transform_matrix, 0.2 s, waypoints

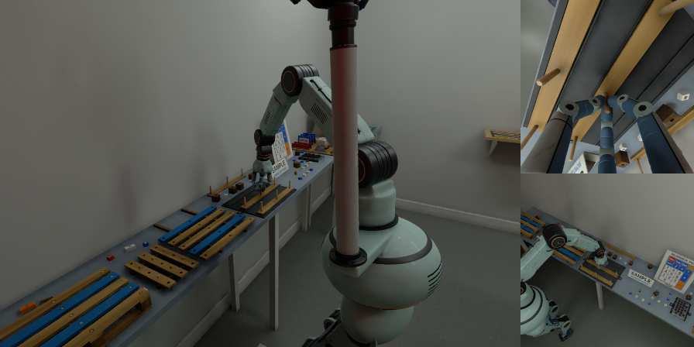R 539 -128 850, 9 2 -100, 96 25 10, 3, tips 0 -11 147, 8 5 146, -8 4 147. Base. Camera -369 788 1433, 66 -66 -37, -71 -70 -2
matrix: -0.246 0.965 0.095 0.539 0.969 0.245 0.023 -0.128 -0.001 0.097 -0.995 0.850; gripper: 0.003; thumb: 0.000 -0.011 0.147; index: 0.008 0.005 0.146; middle: -0.008 0.004 0.147
base: 0.000 0.000 0.000

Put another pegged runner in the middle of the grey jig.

matrix: -0.246 0.965 0.095 0.539 0.969 0.245 0.023 -0.128 -0.001 0.098 -0.995 0.848; gripper: 0.000; thumb: 0.000 -0.002 0.143; index: -0.001 -0.002 0.140; middle: 0.001 -0.001 0.141
